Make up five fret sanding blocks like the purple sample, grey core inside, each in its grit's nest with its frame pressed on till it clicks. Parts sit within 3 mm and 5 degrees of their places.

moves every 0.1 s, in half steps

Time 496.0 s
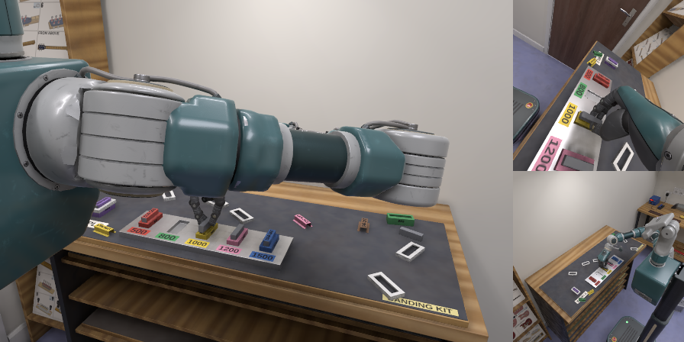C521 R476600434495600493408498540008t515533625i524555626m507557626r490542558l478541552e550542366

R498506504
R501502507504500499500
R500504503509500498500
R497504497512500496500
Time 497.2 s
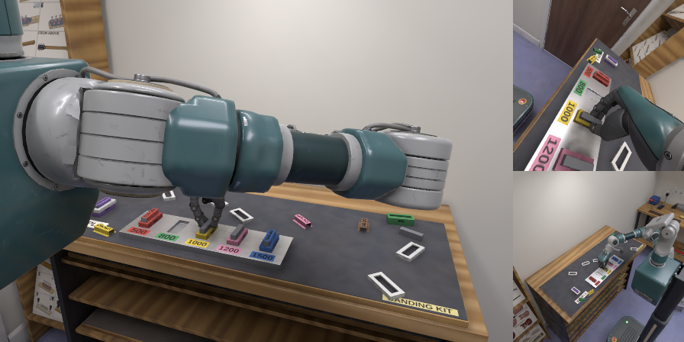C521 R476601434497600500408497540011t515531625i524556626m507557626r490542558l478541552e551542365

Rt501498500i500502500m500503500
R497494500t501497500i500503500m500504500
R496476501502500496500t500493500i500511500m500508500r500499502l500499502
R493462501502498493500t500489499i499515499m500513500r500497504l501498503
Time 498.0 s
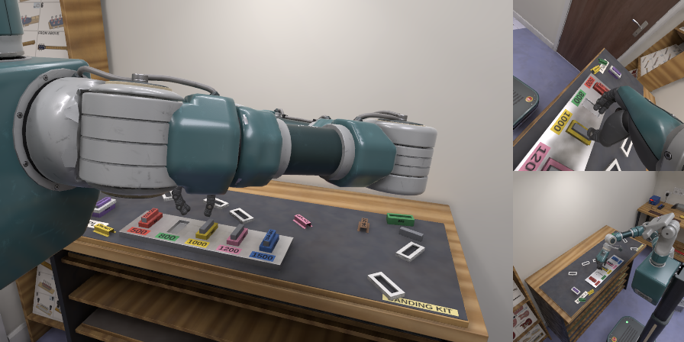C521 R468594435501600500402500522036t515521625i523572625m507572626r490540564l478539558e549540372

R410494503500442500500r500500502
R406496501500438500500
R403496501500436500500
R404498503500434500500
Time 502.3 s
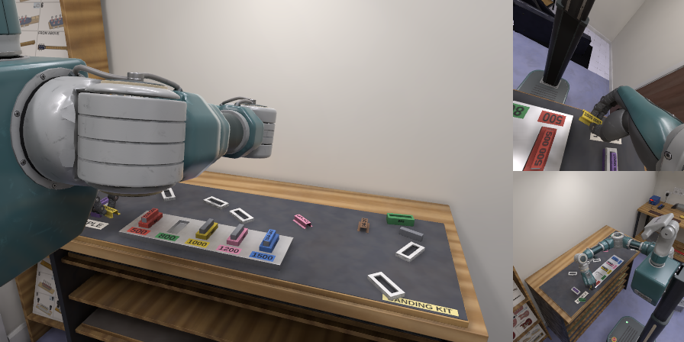C521 R421594437501600501440501420011t515531625i523557626m507557626r490540560l479540554e501544417

R585494493498556501500
R590496494498560501500
R592496493500562500500i500496499r500501499l500501499
R592498493500562500500
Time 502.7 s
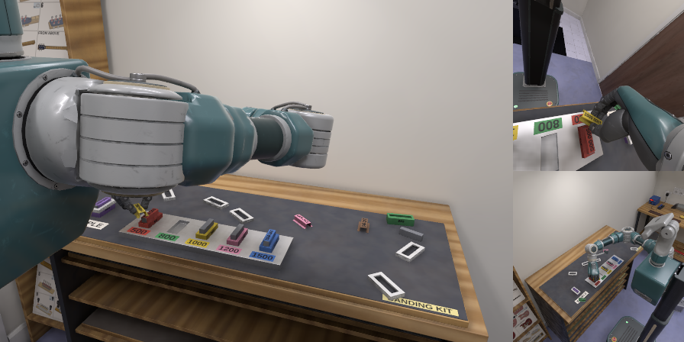C521 R440593436500600500412500452011t515531625i524557626m507557626r490541559l479541553e524544403

R590500494500560500500e593486412
R590502494500560500500r499501499
R590502494500560500500
R587504494500560500500
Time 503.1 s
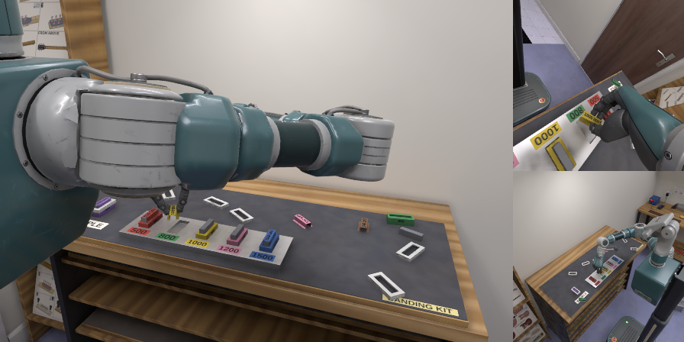C521 R459593435500600500400500494011t515531624i524557626m507557626r490542558l478541552e542541384

R582506496500554500500
R569510496500546500500
R549514497500534500500
R529514497502522499500
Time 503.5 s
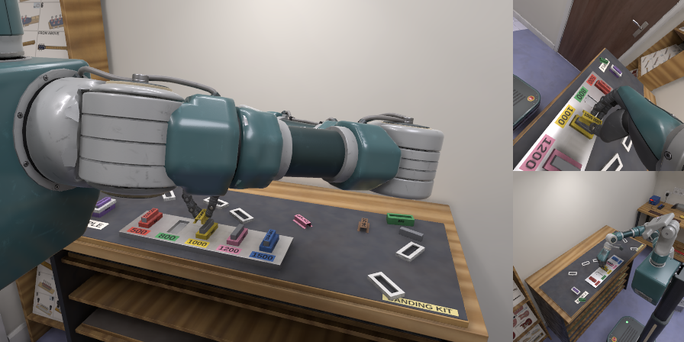C521 R474595434500600500404500528011t515531624i524557626m507557626r490542558l478542552e550540368

R512510498
R502504499
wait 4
R496498498
hold
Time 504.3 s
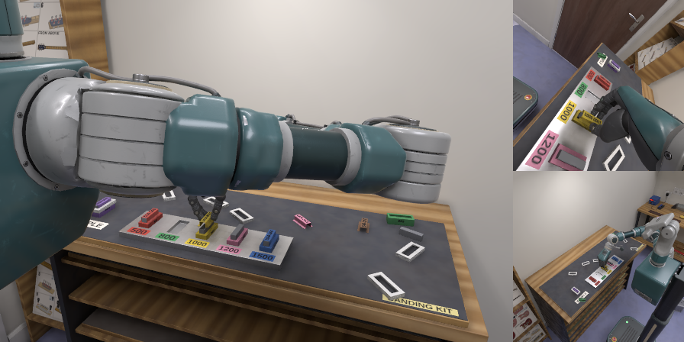C521 R476596434500600501405500532011t515531624i524557626m507557626r490542558l478542552e551541366

hold
hold
R497502500497502503500
R498506501495504504500
R498510501
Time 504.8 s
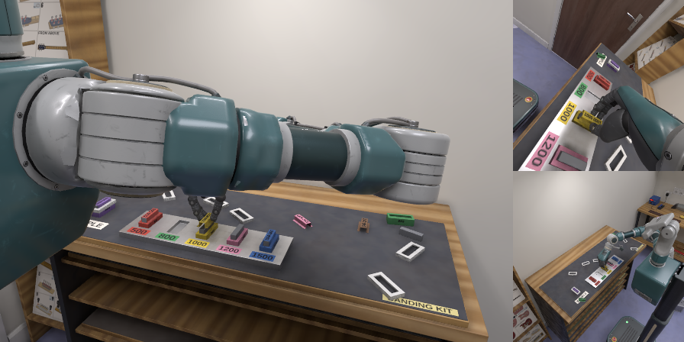C521 R476597434498600498406499533011t515531624i524557626m507557626r490542558l478542552e551541367

R497512500
R496512498
R497510500
R497508500
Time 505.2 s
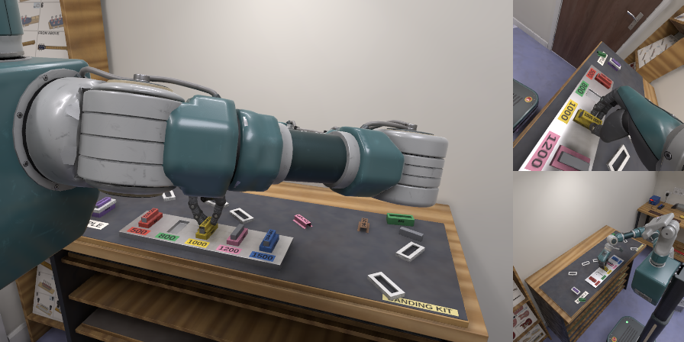C521 R476600434498600498406499533011t515531624i524557626m507557626r490542558l478542552e550542367

R497506500
hold
hold
Ri498495498
hold
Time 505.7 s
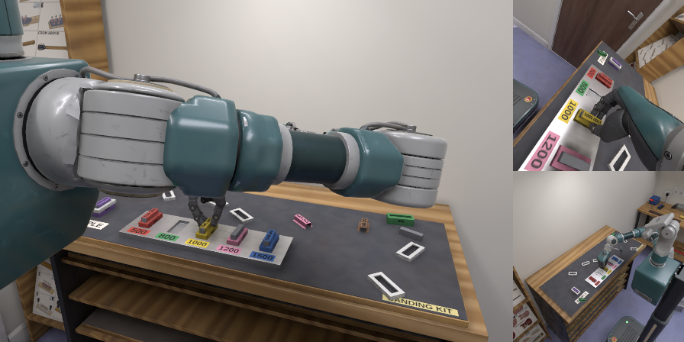C521 R476600434498600498406499533011t515531625i524557626m507557626r490542558l478542552e550543367

Rt501506499i499496499m500496498
Rt500502500i500499500m500499500
R497498497t500499500i501501500m500501500
Ri501502500m500502500
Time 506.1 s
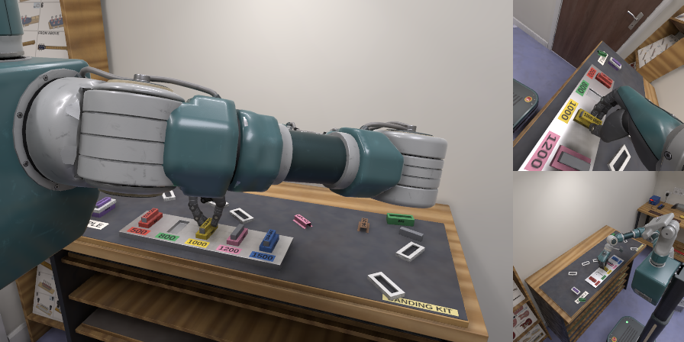C521 R476600434498600498406499533013t515530625i524557626m507558627r490542558l478542552e550543367

Rt500499500i500502500m500502500
Rt500498500i500503500m500503500
Rt500495500i500507500m500507500r500500501l500499501
Rt500490499i500512499m500512499r500500503l501498503
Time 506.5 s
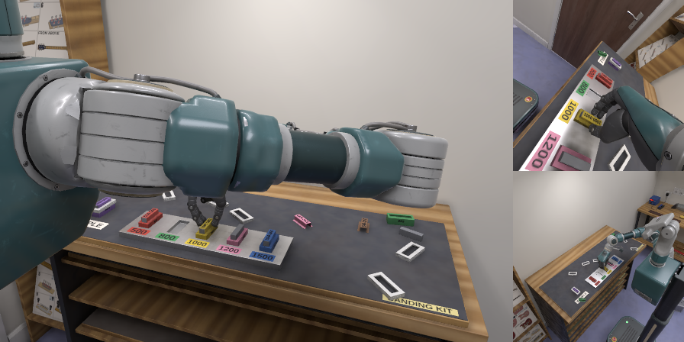C521 R476600434498600498406499533019t515528625i524561626m507561626r490542558l478541552e550542367

Ri500512499m500511499r500500504l500499503
Rt500496500i500508500r500500504
Ri500503500r500500503l501498503
Rt500501500l501498503
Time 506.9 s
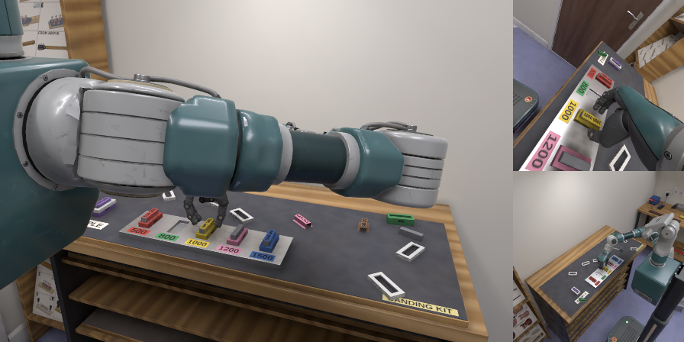C521 R476600434498600498406499533037t515520624i524572625m507572625r490542562l478540556e550542367

Rt500501500r500500502l501499503
hold
R497498500
Rr500499501l500501501
R497494500
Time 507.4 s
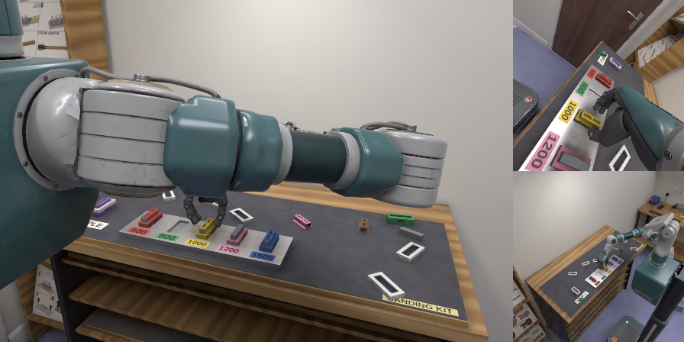C521 R476600434498600498406499533036t515521624i524572625m507572625r490541565l479539559e550542367

R497480497502500499500l500500501e503482500
R499466498503500497500r500499501e504476499
R510468502503494497500e505482496
R523482507502488499500e502496496
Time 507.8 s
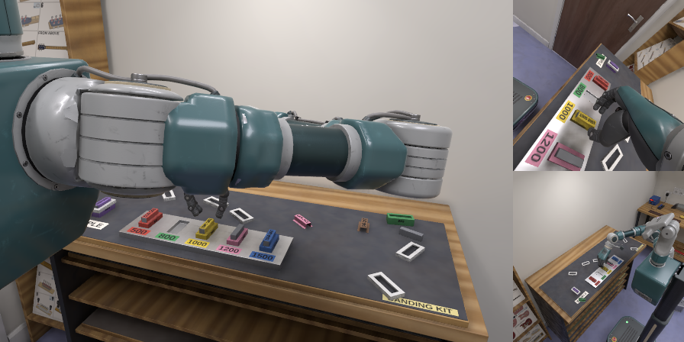C521 R478594435500600500405500531036t515521624i524572625m507572625r490540566l478539560e551539367

R545492515500480500500
R562494519499472498500
R574494522499466498500
R576494524500464500500
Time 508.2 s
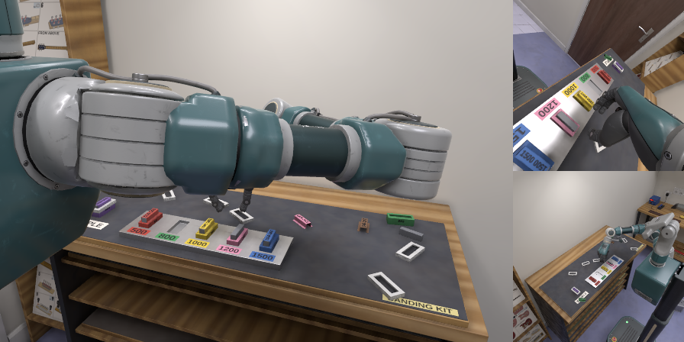C521 R492593439500600500401500511036t515521624i524572625m507572625r490540566l478539560e551539367

R577496522500462500500
R579496524502462499500
R580498526500462497500
R580500526500462497500e483490542
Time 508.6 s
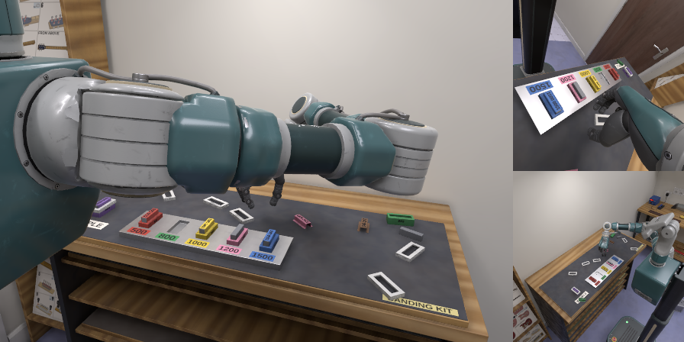C521 R509593444499600500401500483036t515521624i524572625m507572625r490540566l478539560e548540372

R580502526500462497500
R579504524500464497500
R570512520499466498500
R561520518499472498500
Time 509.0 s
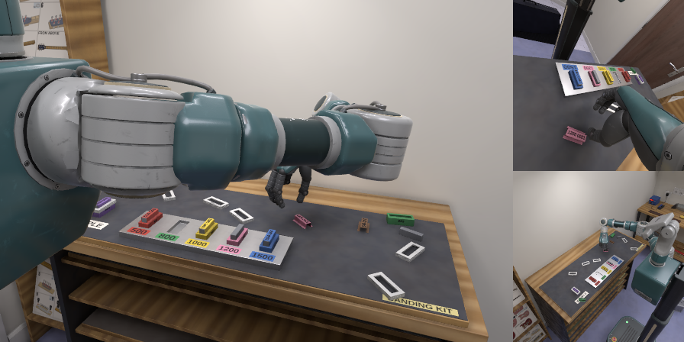C521 R525595449499600500409499459036t515521624i524572625m507572625r490540566l478539560e544539382

R541526513500480497500
R525528508500486497500
R511518501
hold
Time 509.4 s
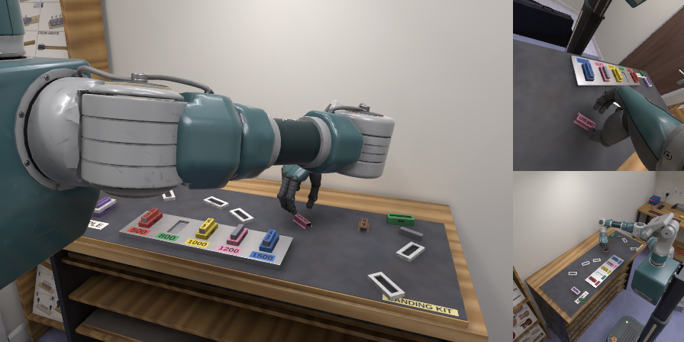C521 R530599451499600500412499452036t515521624i524572625m507572625r490540566l478539560e540540388

hold
hold
R496514498t500503500i500498500m500497500
R494528499t500505500i500496500m500495500
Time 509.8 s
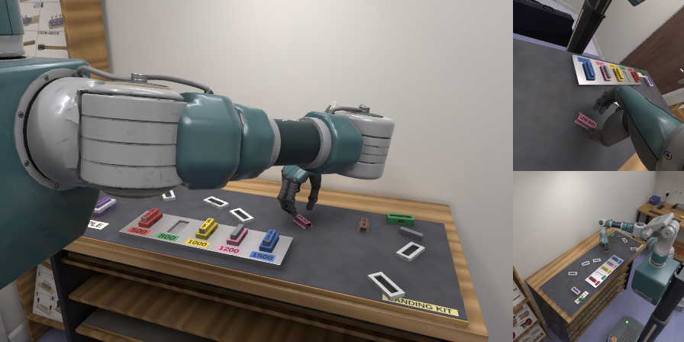C521 R530601451500600500412500452034t515522624i524571625m507571625r490540566l478539560e540541388

R496534498t500505500m500495500
R497528500t500505500i500496500m500495500
R496516498t500504500i500496500m500495500
Rt500504500i500496500m500495500
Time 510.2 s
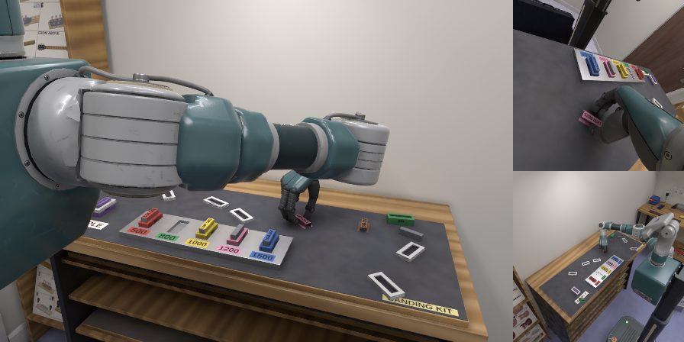C521 R530606451500600500412500452022t515528624i524566625m507564625r490540566l478539560e539544388

Rt500504500i500496500m500495500
Rt500504500i500496500m500495500
Rt500505500i500496500m500495500
Rt500505500i500496500m500494500
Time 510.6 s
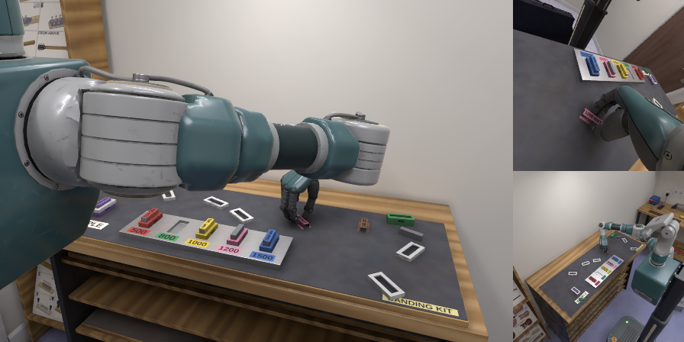C521 R530606451500600500412500452013t515532625i524561625m507559626r490540566l478539560e539543388

Rt499500500i500496501m499499500
Rt500502499i499499500m499498499
R499496498t500507498i499499499m499496498r500500499l501500499
R499472498t501511497i499498498m500495498r500500497l501500497
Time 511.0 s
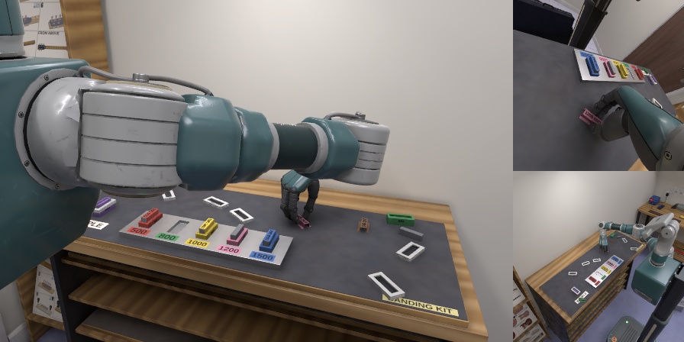C521 R530606451500600500412500452012t515533625i524560625m506558626r490540565l479539560e539543388

R495444497e509472495
R488436492500504500500t500508498r500500497l501500497
R479446486500512500500r500500497l501500497
R467468478500522500500
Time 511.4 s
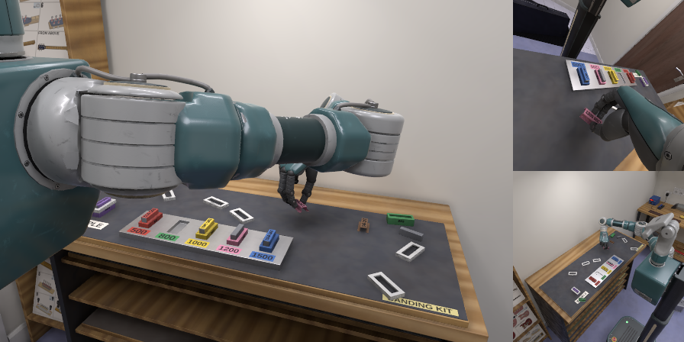C521 R527594449500600500410500457011t515533625i524560625m506558626r490540561l479539556e542538385

R456486471500528500500r500500497l500500498
R447496466500534500500
R441496465500536500500r500501498l500501498
R440496464501536502500
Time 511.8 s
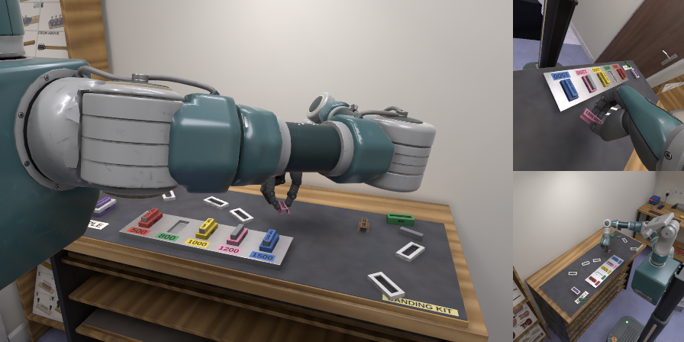C521 R516593443501600500402501480011t515533625i524560625m506558626r490540559l479539553e548539373

R443496464501536502500e523496443
R443500464500538503500r500501499l500501499e520494445
R443502464500538503500
R443504464500538500500
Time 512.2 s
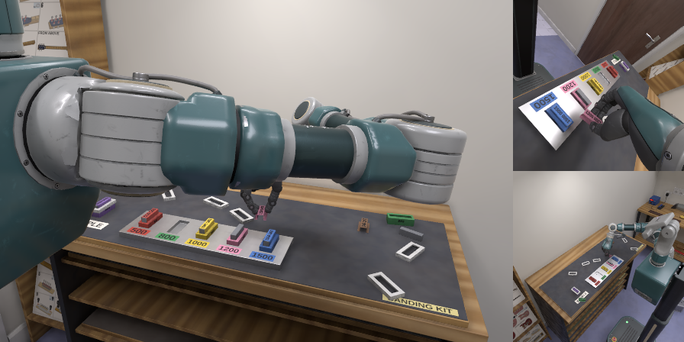C521 R505593435500600500400500507011t515533625i524560625m506558626r490541558l478541552e552538362

R443504464500536500500
R448504467500532500500
R455508472501528502500
R466510481501520502500
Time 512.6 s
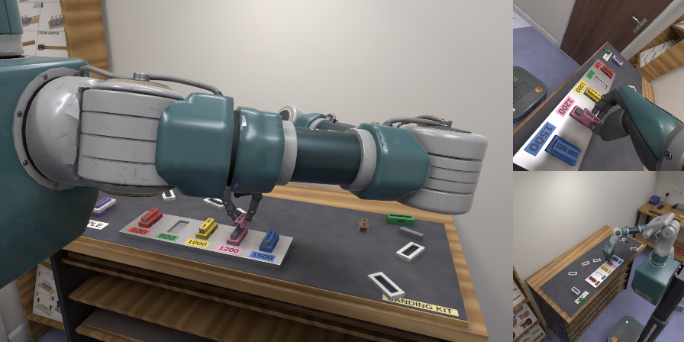C521 R495595429500600500404500528011t515533625i524560625m506558626r490541558l478541552e554538354

R479512486501512502500
R489508493500506500500
R495504497
hold
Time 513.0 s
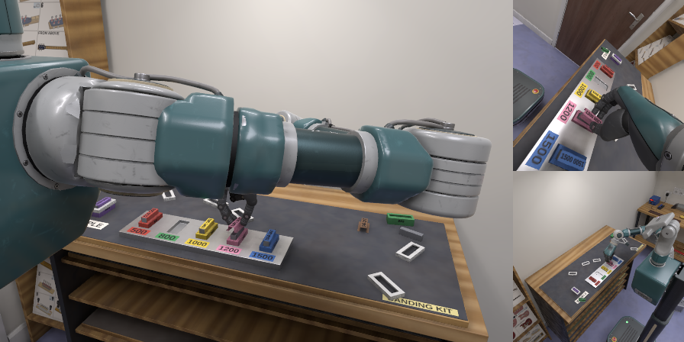C521 R493596428500600500405500532011t515533625i524560625m506558626r490541558l478541552e555538353

hold
R499504498503488500500
R500508497503478500500
R499510498503482500500
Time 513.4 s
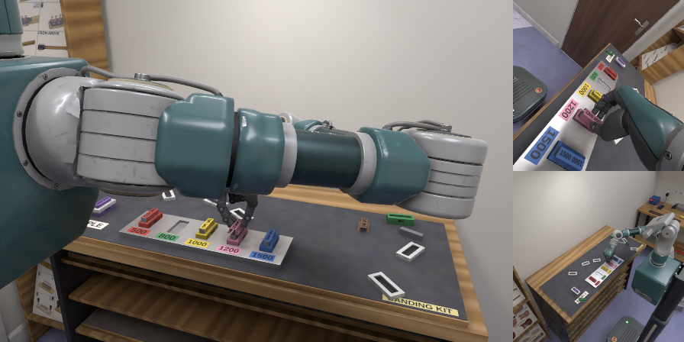C521 R494597428500600501403500523011t515533625i524560625m506558626r490541558l478541552e554539354

R500510500
R497510500
R499510498
R496508498
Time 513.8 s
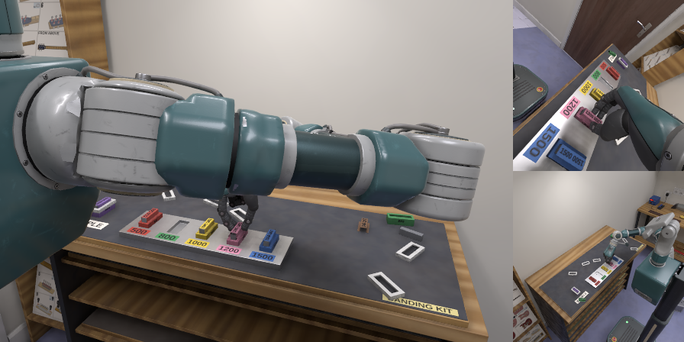C521 R494600428500600502402499522011t515533625i524560625m506558626r490541558l478541552e554540354

R497506500
R497504500
hold
Rt499508498r499501499l500501500
hold
Rt499506499i500498500m500496499r500501500
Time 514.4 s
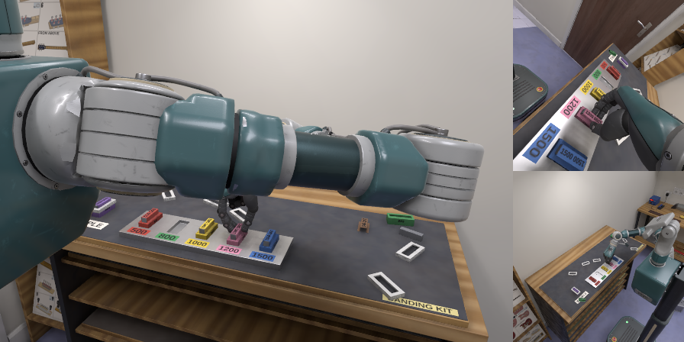C521 R494600428500600502402499522011t515533625i524560625m506558626r490542557l478542552e554540354

R499498498t500502500i500499500m500499500r501500500l500499500
Rt500499500i500501500m500501500r501499501
Rt500499500r500499500
Rt500498500i500502500m500502500
R496498498t500497500i500503500m500503500
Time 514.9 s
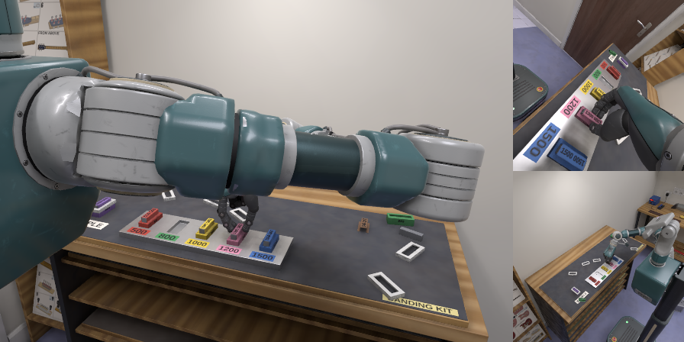C521 R494600428500600502402499522015t515531625i524562625m507560626r490541558l478540552e554540354

R496494498t500494500i500506500m500507500r500500501l501500501
R497478500497500500500t500490499i500511500m500512499r500500503
R500464500497502500500t500486499i500515500m500515499r500499504l501499505e503480503
R514468504497508500500i500511500
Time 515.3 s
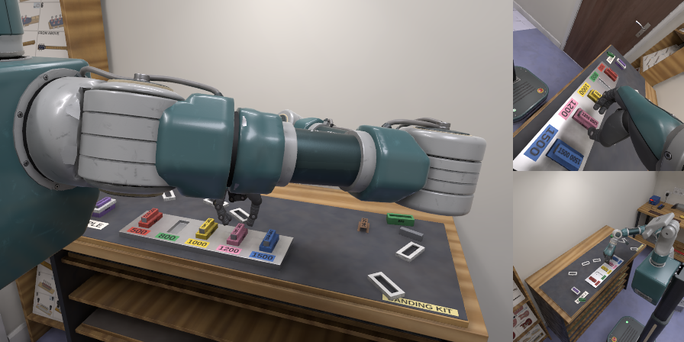C521 R494595428500600501403500523040t515520624i524575625m507574625r490541561l479540555e554538354

R535482508499516498500t500494500i500505500
R564492512500528500500r500500502l500500502
R588496519500540500500r500500502l500500502
R602496521500546500500r500500502
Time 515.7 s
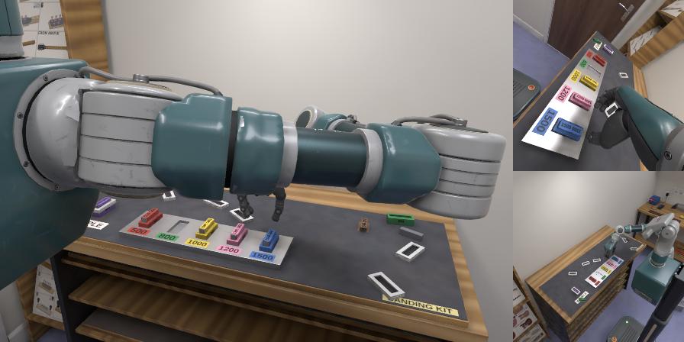C521 R509594432500600500410500544047t515516624i524578625m507578625r490540563l479539558e556536348

R608494526500550500500r500500502
R611494526500550500500r500500502l500500501
R611496526502550499500
R613496525502550499500
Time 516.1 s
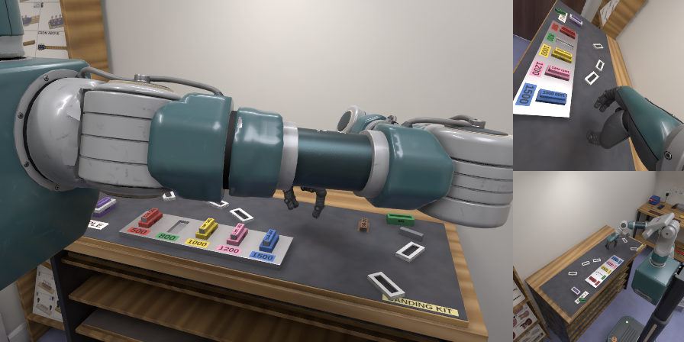C521 R533593437500600500432500573047t515516624i524578625m507578625r490540565l478539559e556535342

R611496526502552499500e501490489
R611498526500552500500e501492504
R612498528499552498500
R612500528500550497500
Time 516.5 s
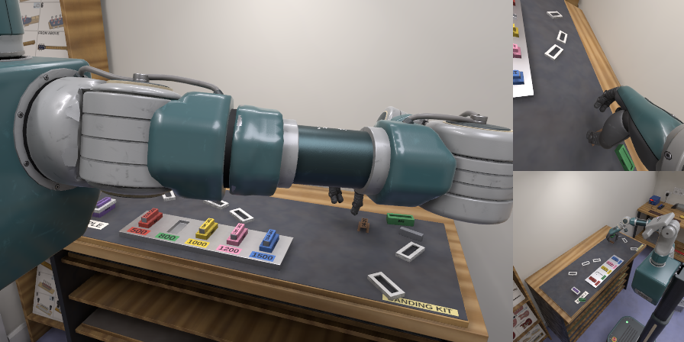C521 R557593443499600499463500593047t515516624i524578625m507578625r490540566l478539560e556533342

R611500526502550499500
R611502526502550499500
R610504524500550497500
R597510524500546497500
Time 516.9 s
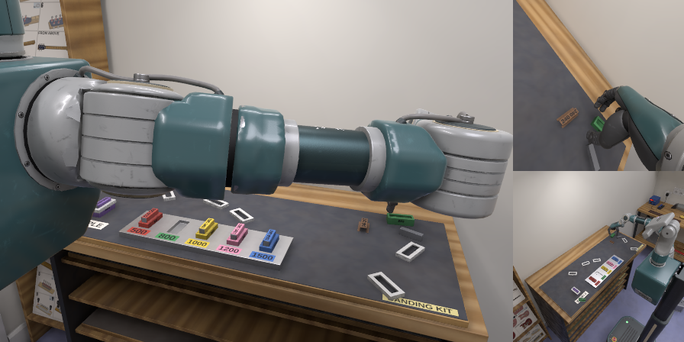C521 R581594448500600500498500600047t515516624i524578625m507578625r490540566l478539560e556535347

R583516520502540499500e495502545
R558524515502528499500e493506536
R536524509500518497500
R514518504
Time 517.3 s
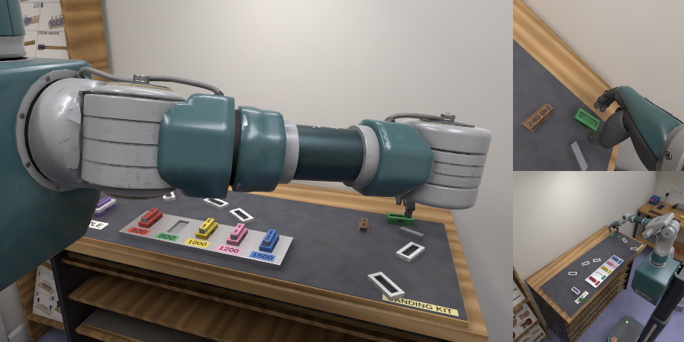C521 R593599451500600500517500599047t515516624i524578625m507578625r490540566l478539560e555536354

hold
hold
hold
hold
hold
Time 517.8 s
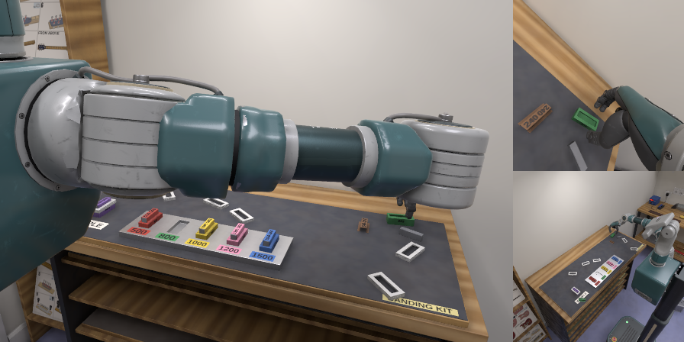C521 R593600451500600500517500599047t515516624i524578625m507578625r490540566l478539560e555536355

R496512501t500505500i500495500m500495500
R496522501
R496526501t500505500i500495500m500495500
R497520500t500504500i500495500m500495500
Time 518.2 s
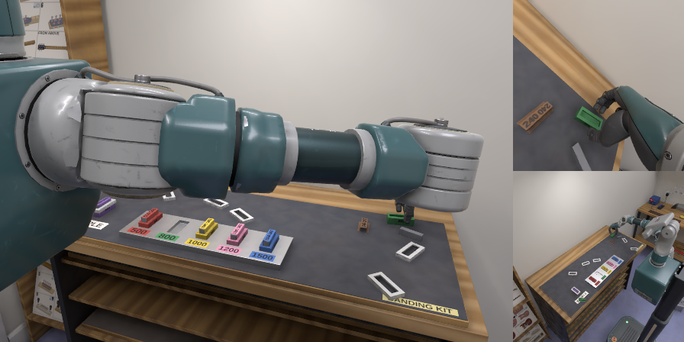C521 R593604452500600500517500599037t515521624i524573625m507573625r490540566l478539560e554538356

R496512498t500504500i500495500m500495500
Rt500504500i500495500m500495500
Rt500504500i500495500m500495500
Rt500504500i500495500m500495500
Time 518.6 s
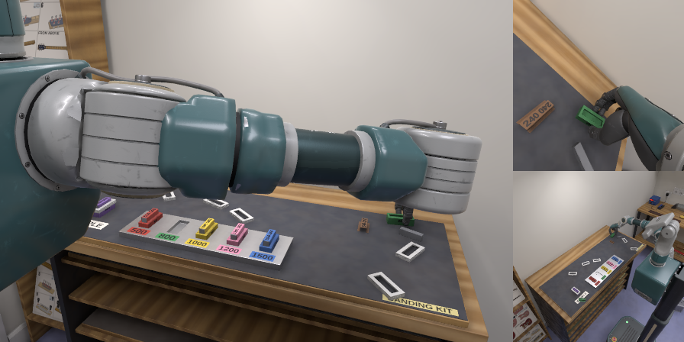C521 R593605452500600500517500599026t515525624i524566625m507566625r490540566l478539560e554539356

Rt500505500i500495500m500495500
Rt500502500i500495500m500495500
Rt500503499i500499499m500499499
Rt501508498i499498499m499498499r500500498l501500498
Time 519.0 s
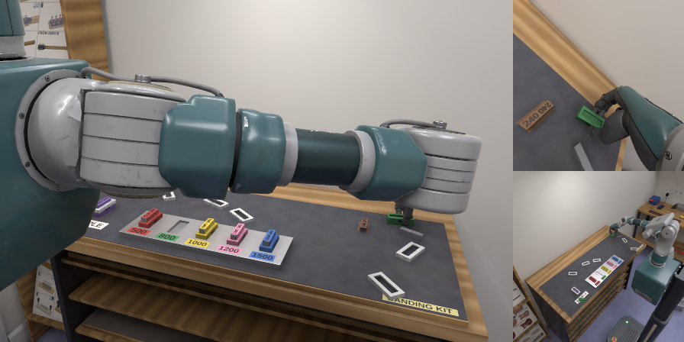C521 R593605452500600500517500599024t515525625i524564625m507564625r490540566l478539560e554539356

R499494498t501509498r500500497
R497470500t501509498i499496499m500496499l501500497
R493442498r500500497
R479434496500496500500t500507498r500500497l500500498
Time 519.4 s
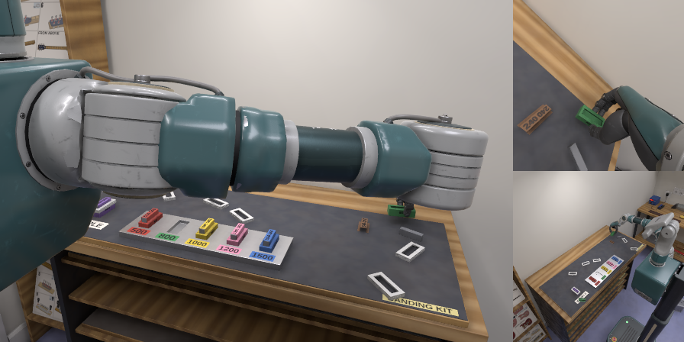C521 R592598452500600500517500599022t515527624i523565625m507564626r490540562l479539556e554537355

R462444495500490500500l500500498
R438468493500482500500r500500497l500500498
R418486491500476500500
R402496490500470500500r500501498l500501498e504492473
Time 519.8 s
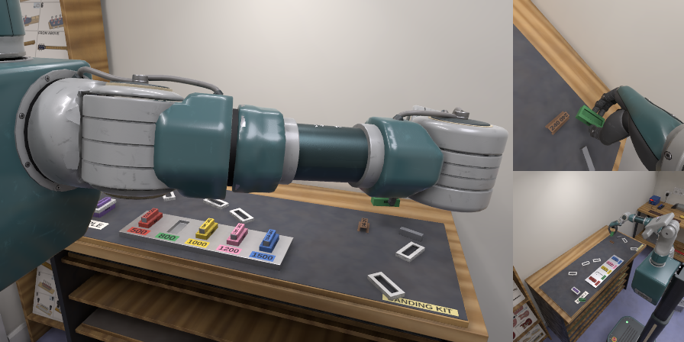C521 R579592451500600500503500600022t515527624i523564625m507564626r491540559l479539554e556534349

R393494489500468500500
R393494489498468501500
R393496489498468501500r499501499l500501499
R393498489500468500500
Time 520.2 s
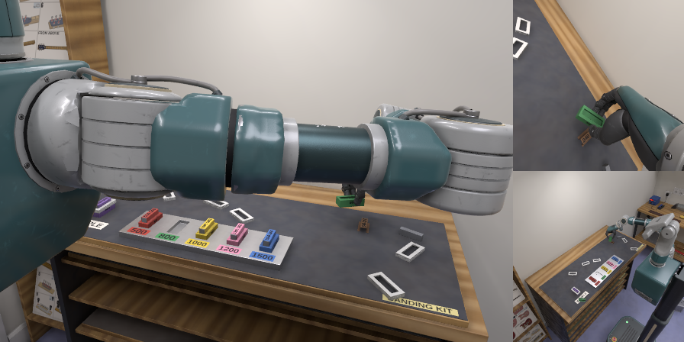C521 R557592448501600500480500598022t515527624i523564625m507564626r490541558l478541553e556533345

R392498490500468500500
R392496490498468501500
R393498489498468501500
R393498489501468502500e499500511
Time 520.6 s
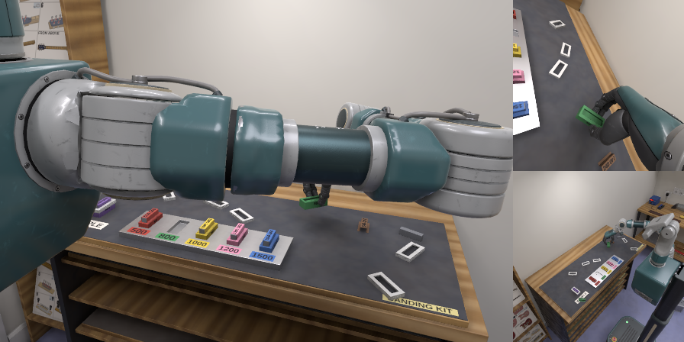C521 R535592446501600500458500591022t515527624i523564625m507564626r490542557l478541552e556534345

R393498489501468502500e498500517
R392498490500468500500e497500525
R393500489498468501500
R393500489500468500500
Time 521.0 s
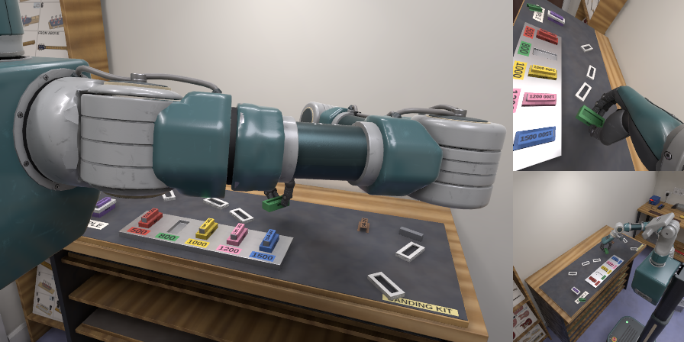C521 R513591444500600500438500578022t515527624i523564625m507564626r490542557l478541552e556534350

R393500489500468500500
R392502490500468500500
R392502490498468501500
R393502489500468500500e484508557
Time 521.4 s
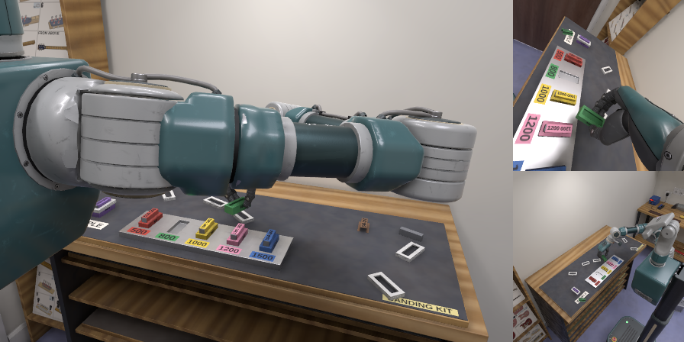C521 R491592443500600500422500562022t515527624i523564625m507564626r490542557l478541552e554536359

R394500490500468500500e484504557
R393500489500468500500e479508560
R395504487500468500500e473510565
R404510490500472500500
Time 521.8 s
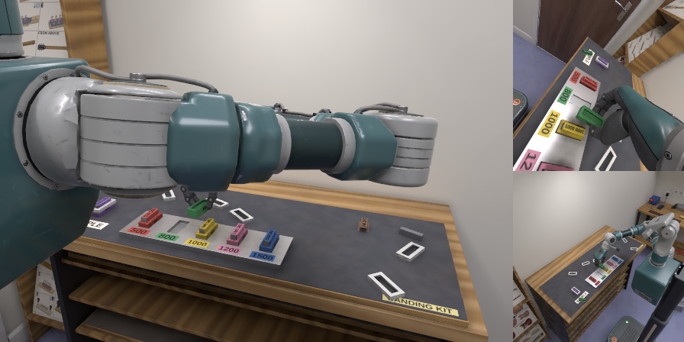C521 R470593440501600500409501542022t515527624i523564625m507564626r490542557l478541552e549537372

R418516491500476500500
R441530494498484501500
R461540496501490502500
R482530497501494502500
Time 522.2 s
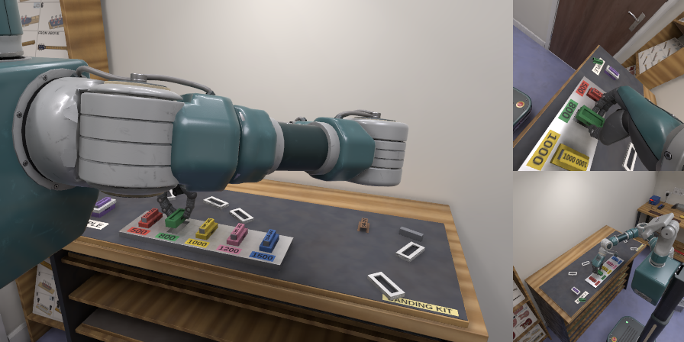C521 R459599440500600500405500532022t515527624i523564625m507564626r490542557l478541552e544542381

R493512498
hold
Rt500507499m499495498r500501500
hold
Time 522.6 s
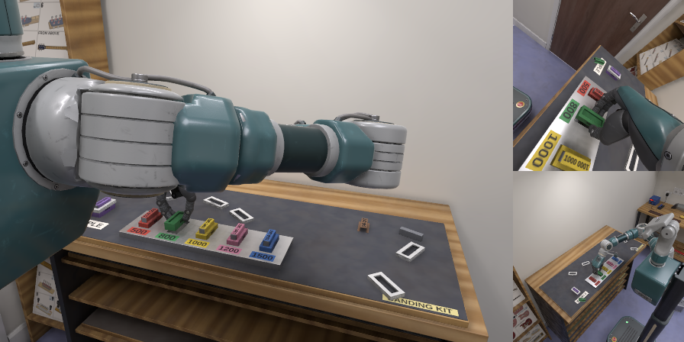C521 R459600440500600500405500532022t515527624i523564625m506564625r490542557l478541552e543543381

R500502500495500504500
R503506500492498506500
R502510499494498505500
R499512498
